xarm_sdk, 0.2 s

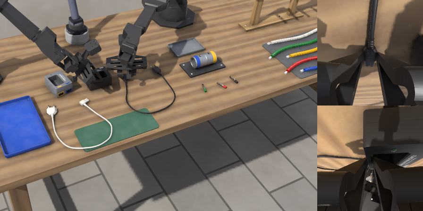R 336 -77 849, 10 71 -70, -99 14 0, 7. L 340 30 815, -32 14 -94, -44 -90 1, 18. Camera 1464 -692 1910, -57 46 -68, 58 82 6
right.set_servo_cartesian([335.9, -76.5, 848.6, -179.8, 45.5, -98.0])
right.set_gripper_position(88)
left.set_servo_cartesian([339.6, 30.2, 814.9, 179.3, 20.6, -26.1])
left.set_gripper_position(227)

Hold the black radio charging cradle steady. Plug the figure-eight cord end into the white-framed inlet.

right.set_gripper_position(0)
left.set_servo_cartesian([338.9, 31.2, 814.9, 179.5, 20.7, -25.5])
left.set_gripper_position(98)
